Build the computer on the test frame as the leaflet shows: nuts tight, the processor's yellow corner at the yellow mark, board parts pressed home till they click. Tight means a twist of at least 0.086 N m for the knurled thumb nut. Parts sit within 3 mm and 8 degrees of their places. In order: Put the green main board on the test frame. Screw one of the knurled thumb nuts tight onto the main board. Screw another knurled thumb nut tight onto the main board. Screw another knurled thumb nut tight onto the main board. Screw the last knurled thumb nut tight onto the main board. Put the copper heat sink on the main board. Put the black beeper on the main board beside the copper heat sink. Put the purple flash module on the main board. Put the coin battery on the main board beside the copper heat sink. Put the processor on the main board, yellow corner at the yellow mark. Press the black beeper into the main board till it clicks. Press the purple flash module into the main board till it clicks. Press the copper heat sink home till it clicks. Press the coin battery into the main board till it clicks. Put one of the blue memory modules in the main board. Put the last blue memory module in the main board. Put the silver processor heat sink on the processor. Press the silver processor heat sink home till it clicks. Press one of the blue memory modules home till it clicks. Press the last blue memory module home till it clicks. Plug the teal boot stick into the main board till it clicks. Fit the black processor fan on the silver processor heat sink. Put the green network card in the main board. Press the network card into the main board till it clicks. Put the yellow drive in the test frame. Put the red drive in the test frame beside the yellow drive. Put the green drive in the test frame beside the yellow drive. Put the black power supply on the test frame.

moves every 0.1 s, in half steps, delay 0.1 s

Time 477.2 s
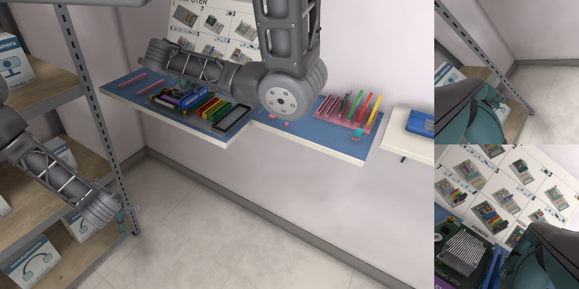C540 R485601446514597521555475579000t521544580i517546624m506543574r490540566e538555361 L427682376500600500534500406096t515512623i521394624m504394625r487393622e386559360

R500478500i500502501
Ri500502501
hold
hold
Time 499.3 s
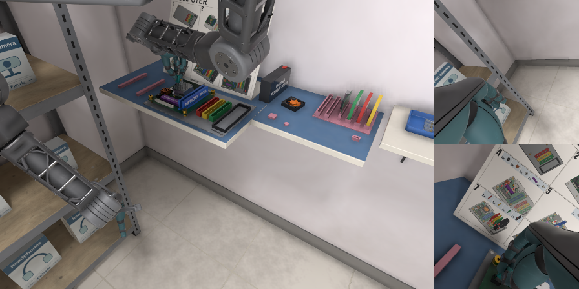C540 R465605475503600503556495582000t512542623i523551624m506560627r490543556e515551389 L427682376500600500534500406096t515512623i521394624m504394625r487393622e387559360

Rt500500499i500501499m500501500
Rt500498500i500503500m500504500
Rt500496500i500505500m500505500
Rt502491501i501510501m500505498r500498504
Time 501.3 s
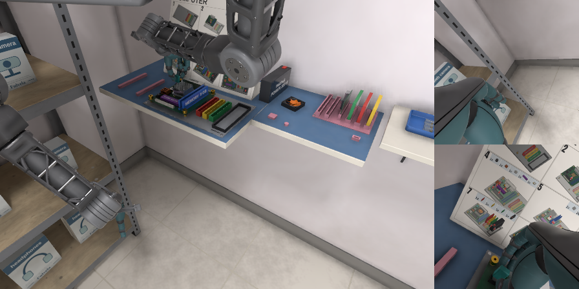C540 R467604474494599510557496582019t515530624i524564625m506564625r490540566e521552385 L427682376500600500534500406096t515512623i521394624m504394625r487393622e386559360

hold
Rt500503501i500495500m500495500
hold
Rt500504500i500495500m500495500
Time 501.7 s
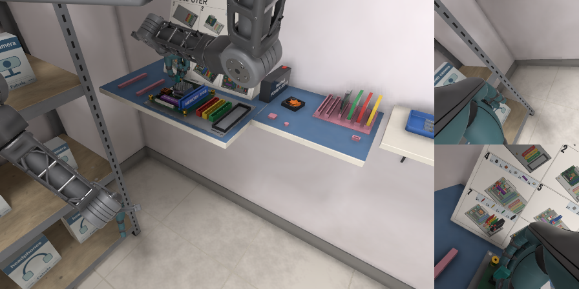C540 R467604474494599510557496582016t515531624i524562625m506562625r490540566e521552385 L427682376500600500534500406096t515512623i521394624m504394625r487393622e387559360

Rt500505500i500497500m500495500
Rt500505500i500501500m500495500
Rt500505500i500501500m500495500
Rt501503499i500497499m500498499
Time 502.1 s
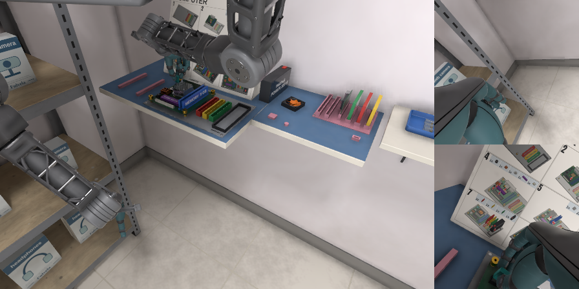C540 R467604474494599510557495582007t515536625i524559626m506557626r490540566e521552385 L427682376500600500534500406096t515512623i521394624m504394625r487393622e387559360

Rt501510496i499493498m500495497r500500498
Rt502517493i498490497m499492495r500500497
Rt502520492i498491497m499490495
Ri498491497r500500497
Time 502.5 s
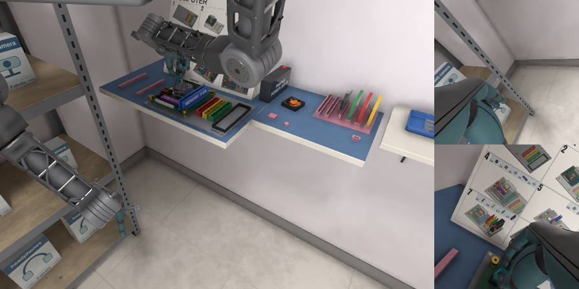C540 R466604474494599510557496582004t515537624i523557625m506556625r490540564e521552385 L427682376500600500534500406096t515512623i521394624m504394625r487393622e387559360

Rr500500497
R498500501497502497500
R495500503489502487500r500500497
R493500504488500484500
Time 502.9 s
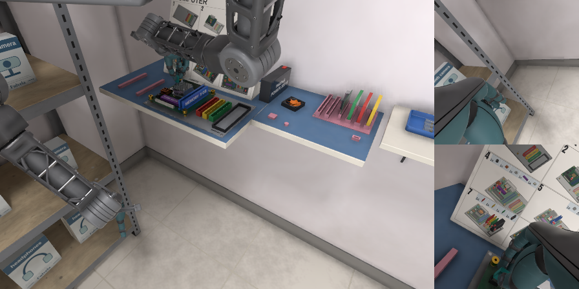C540 R466604474498600507558496581004t515538624i523557625m506556625r490540560e519552387 L427682376500600500534500406096t515512623i521394624m504394625r487393622e387559360

hold
Rt502518493r500501498
R501500498
hold
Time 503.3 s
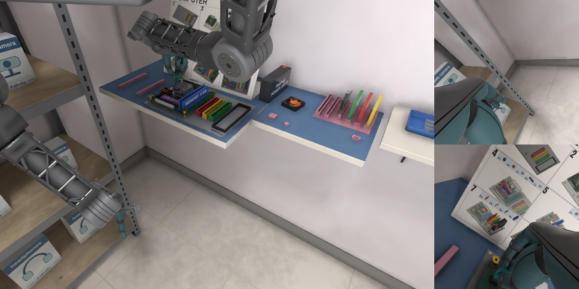C540 R466604475502600504557496582004t515538624i523557625m506556625r490541557e517551388 L427682376500600500534500406096t515512623i521394624m504394625r487393622e387559360

R501502498t503522491i498489496m499488494r500501499
R501508496t503523490
R502512494r500501499
R502516492i499489496r500501499
R504518493
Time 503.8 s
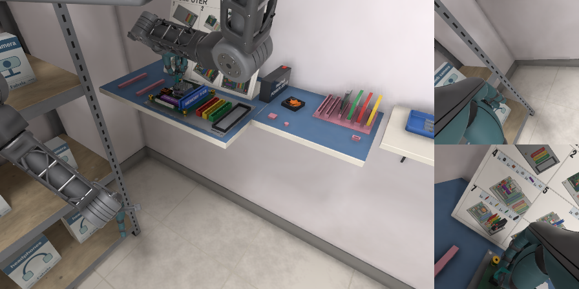C540 R466605475501600504557496582003t515538624i523557625m505556625r490542556e517551388 L427682376500600500534500406096t515512623i521394624m504394625r487393622e387558360

hold
hold
hold
R504520491t502527488i497487494m500487493
R505524489t503528487i497486494m500486493
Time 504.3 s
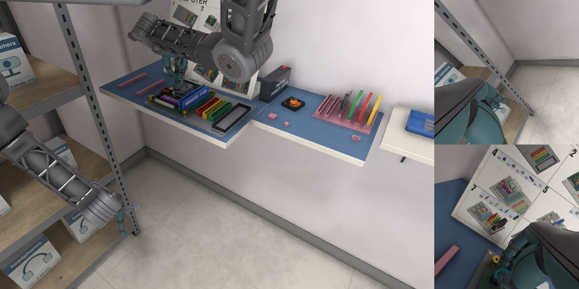C540 R466605475501600505557495582003t515538624i524556625m505556625r490543556e517551388 L427682376500600500534500406096t515512623i521394624m504394625r487393622e387559360

R506524487
R505524489t504529486
hold
hold
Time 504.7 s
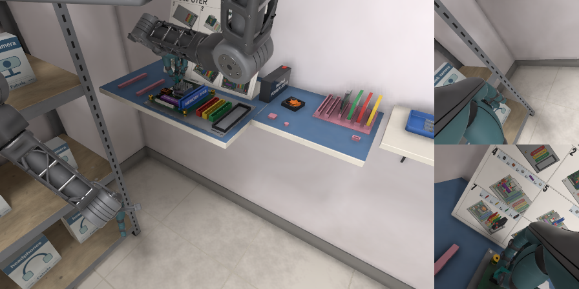C540 R466605474501600505557495582002t515538624i525556625m504555624r490543556e517551387 L427682376500600500534500406096t515512623i521394624m504394625r487393622e387559360

R507528489
R507532489
R507534489t503527487
R504526491
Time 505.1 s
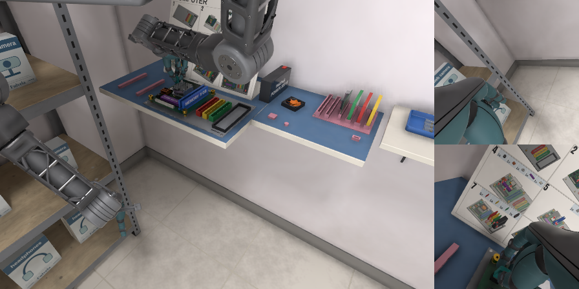C540 R466606474501600505557495582002t516539623i525557625m504555625r490543556e517552387 L427682376500600500534500406096t515512623i521394624m504394625r487393622e387559360

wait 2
R502516494t503524489i496487495m501488494
R501506498t502522491i496488496m501489495
R500504500t502521492i496489496
Rt501515494i498491497m500492496
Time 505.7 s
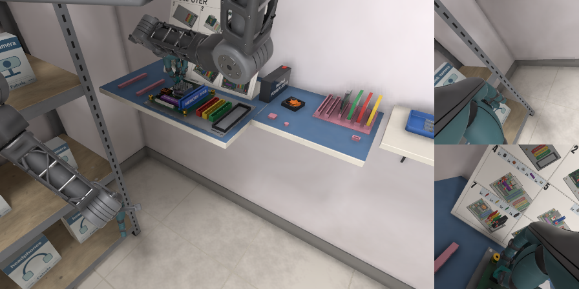C540 R466606474501600504558496582002t516539623i524557625m505556625r490543556e517552387 L427682376500600500534500406096t515512623i521394624m504394625r487393622e386559360

Rt500505498i500497499m500497498
Rt500499500i501501500m500501500
Rt500497500i500503500m500503500
Ri500503500m500503500
hold
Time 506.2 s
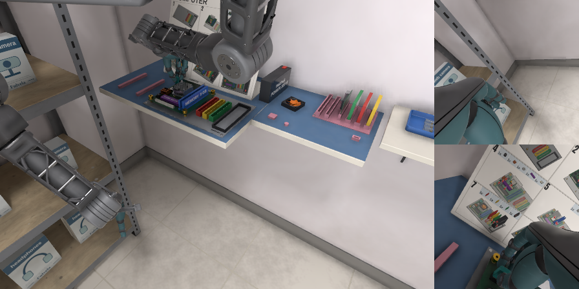C540 R466606474502600504558496582007t516536624i525559625m505557624r490543556e516551388 L427682376500600500534500406096t515512623i521394624m504394625r487393622e386559360

Rm500503501
Rm499504502
hold
Rm499504502
R500502500m500505502
R502490501
R502476501m500505502e509496506
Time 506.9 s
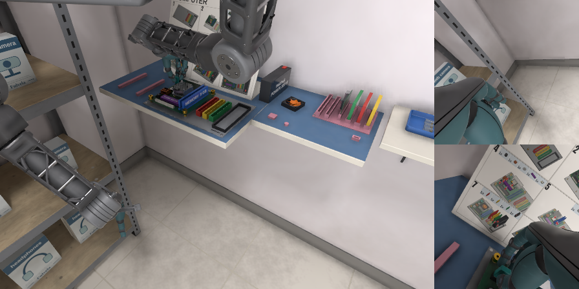C540 R466606474502600504557496582009t516536623i525561625m504559625r490543556e516551388 L427682376500600500534500406096t515512623i521394624m504394625r487393622e386559360

R501462502
R499458502t500498501m501500500r500498504
R500472500t499497501i499500500m502499499r500497506
Rr500497507
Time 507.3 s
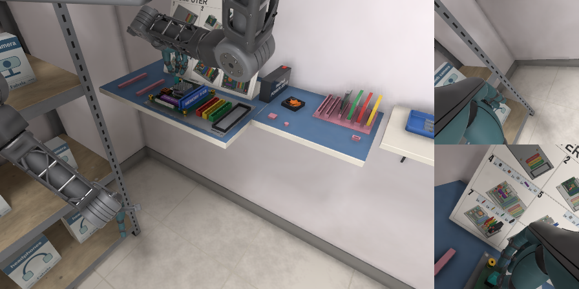C540 R466599474501600504557496582012t516535624i525561626m505563626r490542558e518551389 L427682376500600500534500406096t515512623i521394624m504394625r487393622e387558360

Rr500499506
R498500499r500500504
Rt500499500
Rr500500502
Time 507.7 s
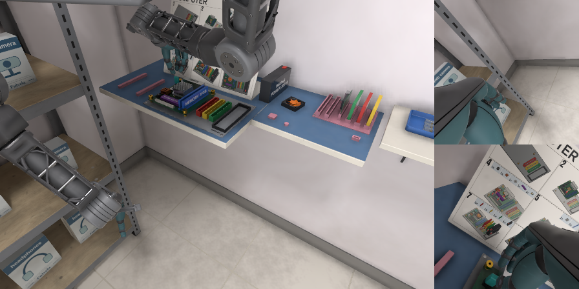C540 R466598474502600504557496582013t515533624i524561626m506562625r490540565e518551389 L427682376500600500534500406096t515512623i521394624m504394625r487393622e387558360

R505494497t500488500i500512500m500511500r500500501
R513484491t500477500i500524500m500523500
R530468479500502500500t500474500i500526500m500526500
R548450465500504500500
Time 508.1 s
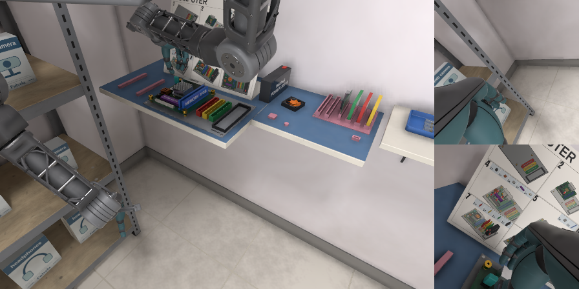C540 R468596473502600504557496582044t515518625i524577626m506577626r490540566e521551387 L427682376500600500534500406096t515512623i521394624m504394625r487393622e387558360

R568446456498506499500
R580458449498506499500e572502461
R589476445498506499500e579498452
R593490446498506499500e579496444
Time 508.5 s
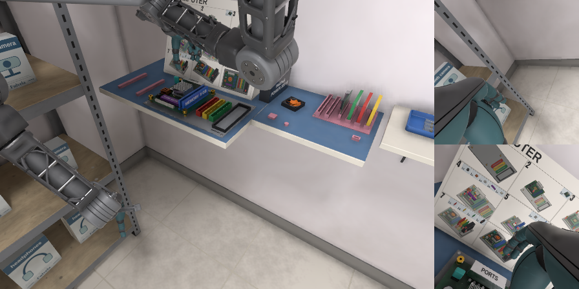C540 R482586463501600503561496580070t515504624i524589626m506589625r490540566e535552378 L427682376500600500534500406096t515512623i521394624m504394625r487393622e387558360

R596498451498508499500e575492441
R598500458498508499500e575484443
R603500463498506501500e577476444
R606500468499506502500e576470446
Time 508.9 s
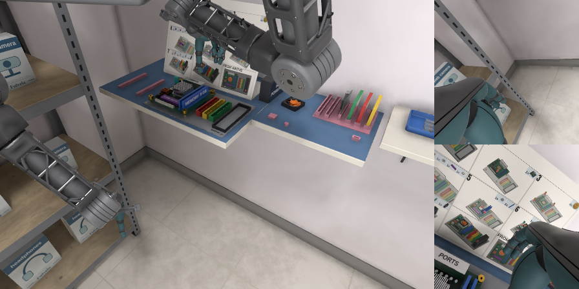C540 R502586453501600502564498576070t515504624i524589626m506589625r490540566e551549366 L427682376500600500534500406096t515512623i521394624m504394625r487393622e387558360

R610500475500506500500e574464447
R613500480498508499500e571456450
R618504485498508499500e570448454
R622512491498506499500
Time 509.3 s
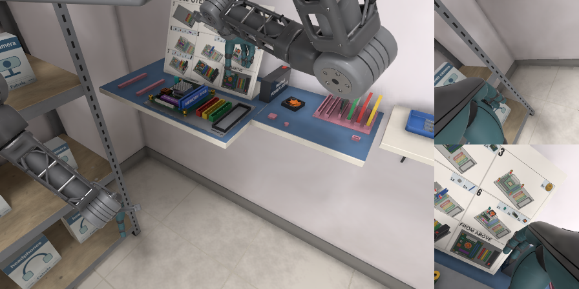C540 R525586448501600501568499573070t515504624i524589626m506589625r490540566e567540355 L427682376500600500534500406096t515512623i521394624m504394625r487393622e387558360

R625524496500506500500
R629540499500506500500
R624556502500506500500
R611566502500506500500e523472485
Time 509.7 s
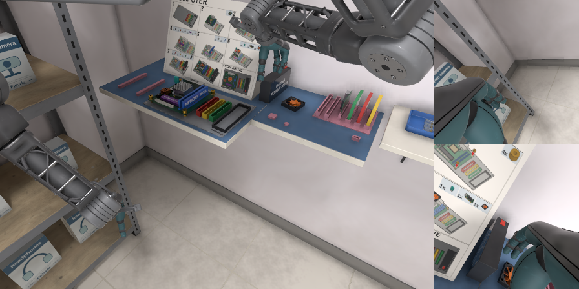C540 R552592447501600501571499570070t515504624i524589626m506589625r490540566e576530348 L427682376500600500534500406096t515512623i521394624m504394625r487393622e387558360

R586568502499506502500
R560562501
R531550500
R510534501
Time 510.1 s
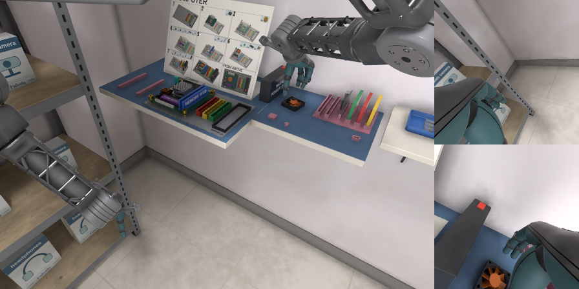C540 R568605447499600500573500568070t515504624i524589626m506589625r490540566e577529347 L427682376500600500534500406096t515512623i521394624m504394625r487393622e387558360

R500518500
R500506500
hold
hold
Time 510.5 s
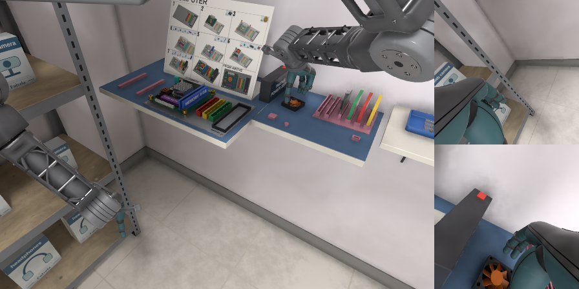C540 R569609447500600500573500568070t515504624i524589626m506589625r490540566e576530347 L427682376500600500534500406096t515512623i521394624m504394625r487393622e387558360

hold
R499512502
R499526502
R498532501498500499500
R498528499
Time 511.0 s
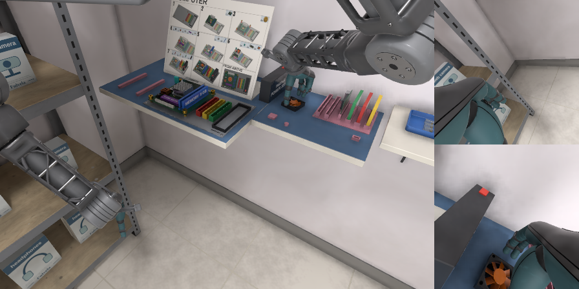C540 R568613448500600500573500568070t515504624i524589626m506589625r490540566e574532348 L427682376500600500534500406096t515512623i521394624m504394625r487393622e387558360

R500518500
hold
hold
Rt500505500i500496500m500495500
hold
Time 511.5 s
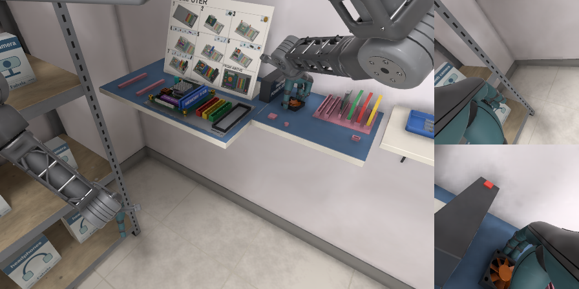C540 R568615448500600500573500568070t515504624i524589626m506589625r490540566e573533348 L427682376500600500534500406096t515512623i521394624m504394625r487393622e387558360

Rt500505500i500496500m500495500
Rt500504500i500496500m500495500
Rt500504500i500495500m500495500
Rt500504500m500495500
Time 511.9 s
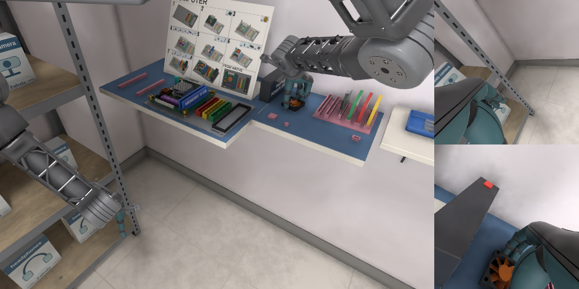C540 R568615448500600500573500568058t515510624i524583626m506583625r490540566e573533348 L427682376500600500534500406096t515512623i521394624m504394625r487393622e387558360

Rt500499500i500495500m500499500
Rt500510499i499495499m500495499
Rt502534493i498485498m500485496r500501498
Rt505553481i498475494m499475492r500500497
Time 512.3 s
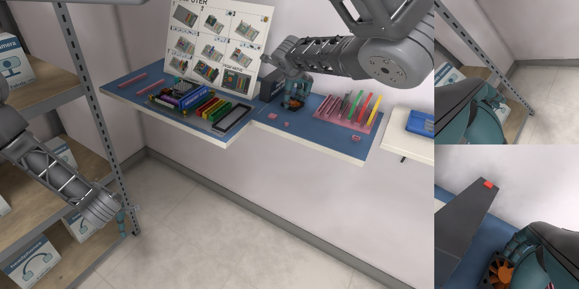C540 R568615448500600500573500568053t515512624i524580625m506580625r490540566e573533348 L427682376500600500534500406096t515512623i521394624m504394625r487393622e387558360

Rt506556477i498472493m499473490r500500497
Rt507557475i497469492m499470489r500500497
R500498500i497468491m499469489r500500497
R500488500r500500497
